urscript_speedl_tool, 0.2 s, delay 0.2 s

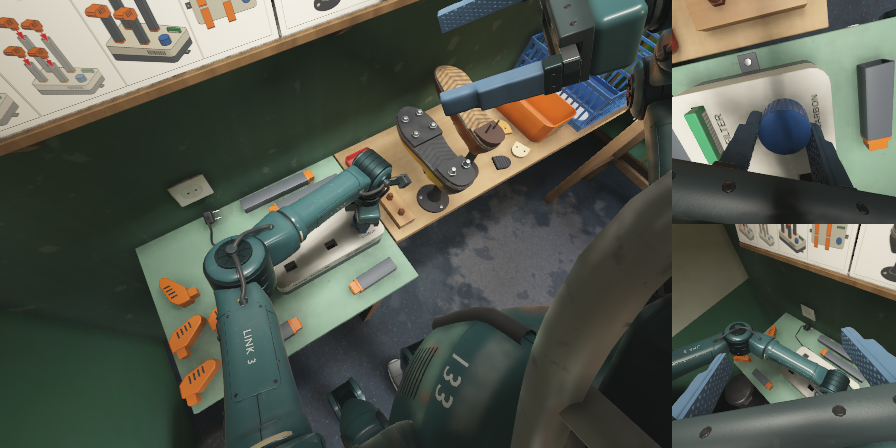R 114 203 271, -85 51 9, 13 4 99, 110. L 73 709 347, -1 100 0, 10 0 -99, 45. Base. Camera 797, 1 90 43, 100 -2 0

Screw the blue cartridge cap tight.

speedl(in_tool([0.000, 0.000, 0.000, 0.00, 0.00, 0.00]), a=5) # right
rq_move(0) # right
speedl(in_tool([-0.010, 0.006, 0.000, -0.05, 0.01, 0.00]), a=5) # left
rq_move(182) # left
set_base([0.000, 0.000, 0.00])
